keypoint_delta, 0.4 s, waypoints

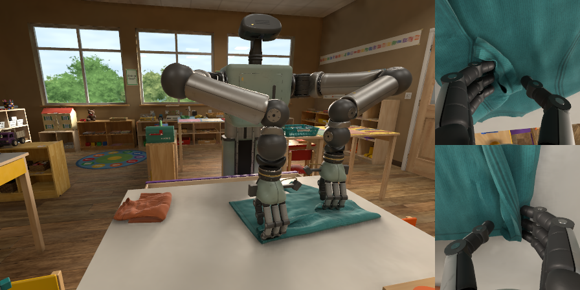R 136 359 528, -1 100 1, 30 2 -95, 43, tips 0 -31 145, 23 29 147, 0 29 147, -23 29 147. L 385 361 678, 0 100 3, 1 -3 100, 42, tips 0 31 145, 23 -29 147, 0 -29 147, -23 -29 147. Base. Camera 1167, 0 23 97, 100 0 0

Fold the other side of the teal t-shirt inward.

R482495554497499505501500497t500500500i500500500m500500500r500501500 L474493554515500492488499505t500499500i500500500m500500500r500500500 B500500500
